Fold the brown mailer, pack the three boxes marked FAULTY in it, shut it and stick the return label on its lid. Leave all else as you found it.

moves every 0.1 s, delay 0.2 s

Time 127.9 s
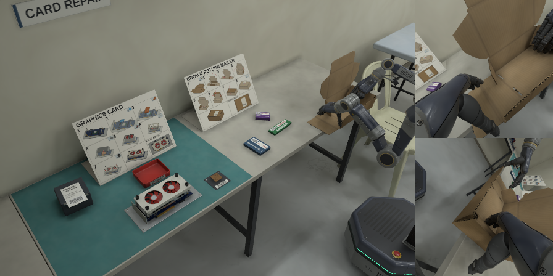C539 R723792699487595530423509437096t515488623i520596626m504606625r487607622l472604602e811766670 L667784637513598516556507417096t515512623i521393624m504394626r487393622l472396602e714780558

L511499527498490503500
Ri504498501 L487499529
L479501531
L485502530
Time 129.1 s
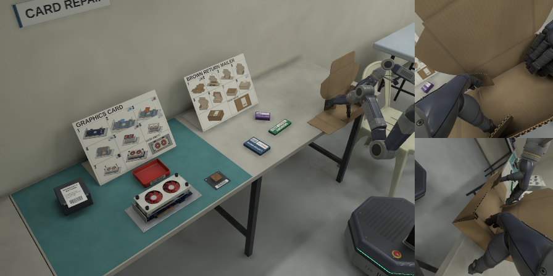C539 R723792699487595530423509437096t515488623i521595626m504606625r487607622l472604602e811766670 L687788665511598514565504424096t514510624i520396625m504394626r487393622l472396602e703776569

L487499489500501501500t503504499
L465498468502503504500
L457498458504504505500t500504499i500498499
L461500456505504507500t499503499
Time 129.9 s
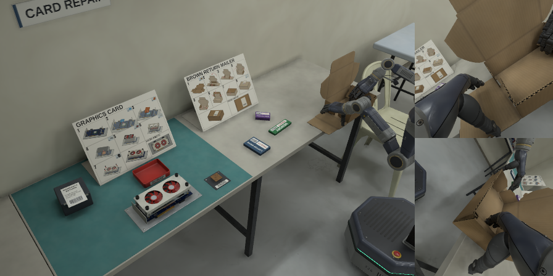C539 R723792699487595530423509437096t515488623i521596626m504606625r487607622l472604602e811766670 L670788645499596526555523420096t517513623i521398625m504394626r487393622l472396602e721780556

L491510457514507514500
Ri504498501 L493508468510505510500
L496502486505502505500
hold
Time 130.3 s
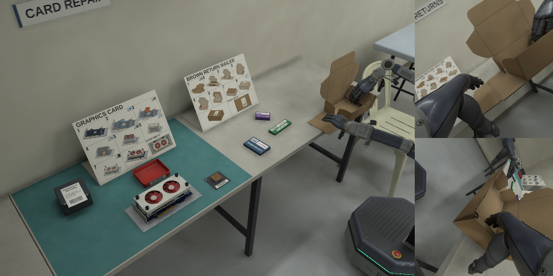C539 R723792699487595530423509437096t515488623i521596626m504606625r487607622l472604602e811766670 L665792625483585550539552424096t515513623i521394624m504394626r487393622l472396602e752776553

hold
hold
hold
Ri503498501 L500501501
hold
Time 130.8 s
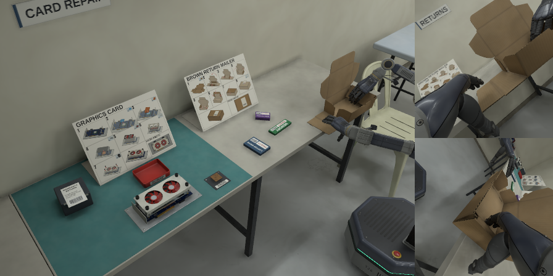C539 R723792699487595530423509437096t515488623i521595627m504606625r487607622l472604602e811766670 L665792625482584551538553424096t515513623i521394624m504394626r487393622l472396602e752776553

Ri504499500
Ri504501499
L499500500
Ri504501500
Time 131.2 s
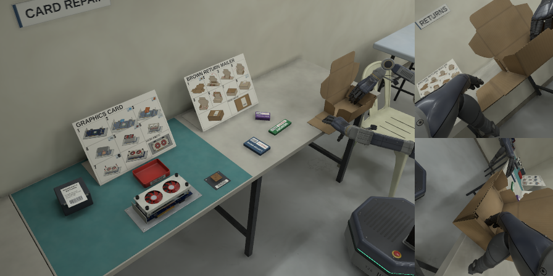C539 R723792699487595530423509437096t515488623i521595627m504606625r487607622l472604602e811766670 L665792625483584551538553424096t515513623i521394624m504394626r487393622l472396602e752776553

hold
Ri504500501
hold
Ri504499500
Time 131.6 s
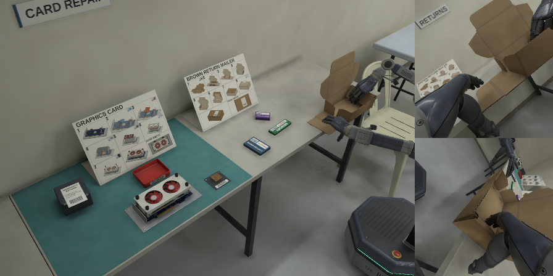C539 R723792699487595530423509437096t515488623i521596626m504606625r487607622l472604602e811766670 L665792625483584551538553424096t515513623i521394624m504394626r487393622l472396602e752776553

hold
hold
Ri503497501
hold
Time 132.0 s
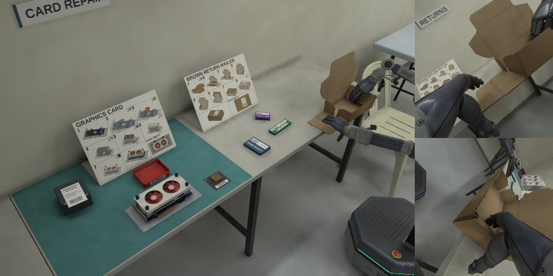C539 R723792699487595530423509437096t515488623i521596626m504606625r487607622l472604602e811766670 L665792625483584551538553424096t515513623i521394624m504394626r487393622l472396602e752776553

hold
Ri503497501
hold
hold
Ri504499500
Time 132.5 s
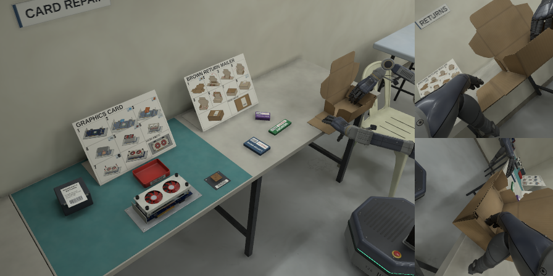C539 R723792699487595530423509437096t515488623i521595627m504606625r487607622l472604602e811766670 L665792625483584551538553424096t515513623i521394624m504394626r487393622l472396602e752776553

hold
Ri504500500
hold
hold
